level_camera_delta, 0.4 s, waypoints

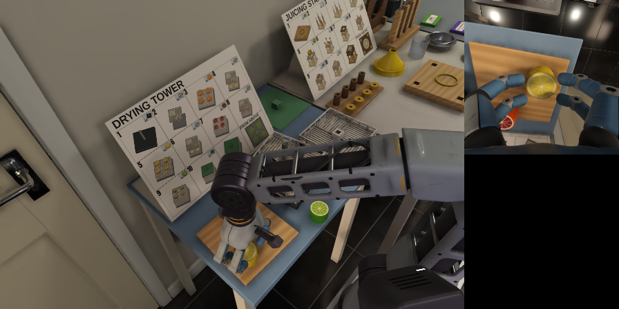R -36 693 348, 0 100 0, -58 0 -81, 46, tips 18 -31 131, 18 31 131, -18 31 130, -18 -31 131. Camera 1538, -7 73 68, 100 9 0

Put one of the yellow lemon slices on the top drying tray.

R500505500500500500496t500502500i500496500m500497500r500503500
